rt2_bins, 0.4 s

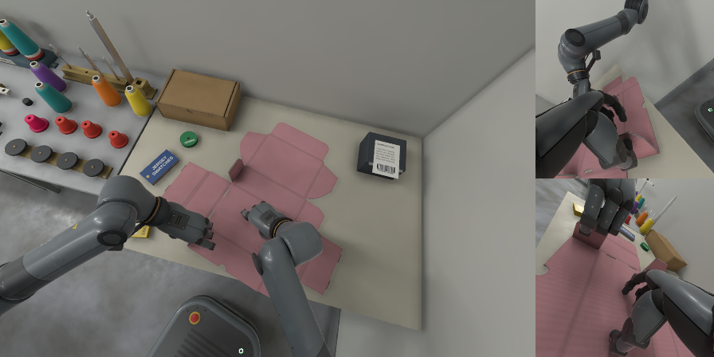R 533 39 16, 1 0 -100, 33 94 0, 44, tips 17 6 120, 27 87 121, 6 44 75, -13 40 67. L 419 154 55, 4 -10 -99, -26 96 -10, 17, tips 18 -22 108, 26 -68 109, 6 -44 75, -13 -41 67. Base. Camera 410 -21 695, 35 16 -92, 51 -86 5

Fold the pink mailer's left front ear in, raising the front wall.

0 128 128 128 128 128 128 139 129 128 128 128 128 128 128 128 128 128 128 128 127 137 128 139 126 137 233 128 124 128 127 133 128 128 128 128 128 128 128 128 128 128
